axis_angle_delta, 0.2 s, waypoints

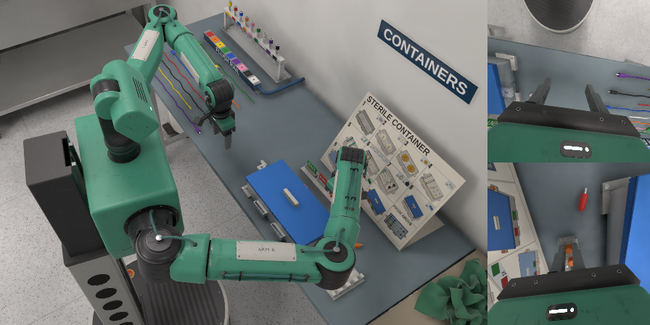R 668 -94 36, 0 0 -100, -98 -21 0, 14. L 372 232 108, 0 0 -100, -21 98 0, 70. Base. Camera 83 -794 1274, 21 60 -77, 94 -34 0

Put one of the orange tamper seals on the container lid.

right position: 0.0 0.0 1.0; rotation: 0.77 -0.64 0.05 0.1; gripper: 0.0
left position: 0.0 0.0 0.0; rotation: 0.28 -0.86 -0.43 0.1
base: 0.0 0.0 0.0
